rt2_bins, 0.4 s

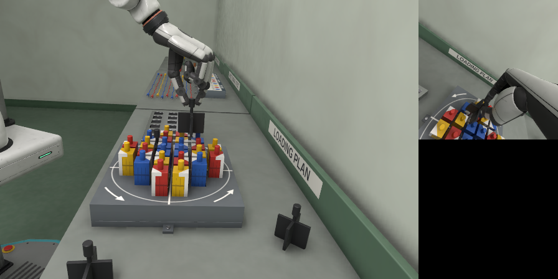R 617 213 249, 6 4 -100, 91 41 7, 3, tips 21 48 176, 23 81 178, 9 64 89, -14 61 79, -31 59 72. Camera 907 -492 443, -29 88 -37, 94 34 7

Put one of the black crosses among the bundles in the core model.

0 127 128 114 128 128 128 255 128 128 128 128 128 128 128 128 128 128 128 128 128 128 128
